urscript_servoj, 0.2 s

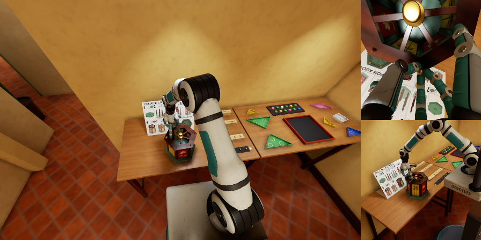R joints -16 45 92 0 43 -48, 621 164 1041, 0 0 -100, 44 90 0, 10, tips 0 -12 146, 90 -29 145, 7 10 147, -8 11 146, -100 -32 140. Torso joints 873. Base. Camera 20 178 1816, 64 -9 -76, -13 -99 0
servoj([-0.2826, 0.7850, 1.6061, -0.0016, 0.7474, -0.8367])
rq_move(239)
set_thumb([0.000, -0.012, 0.146])
set_index([0.090, -0.029, 0.145])
set_middle([0.007, 0.010, 0.147])
set_ring([-0.008, 0.011, 0.146])
set_little([-0.100, -0.032, 0.140])
set_torso([0.873])
set_base([0.000, 0.000, 0.0000])

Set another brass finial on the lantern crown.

servoj([-0.2829, 0.7949, 1.6047, -0.0015, 0.7387, -0.8362])
rq_move(255)
set_thumb([0.000, 0.009, 0.131])
set_index([0.089, -0.029, 0.145])
set_middle([-0.006, -0.008, 0.132])
set_ring([0.005, -0.006, 0.132])
set_base([0.000, 0.000, -0.0001])
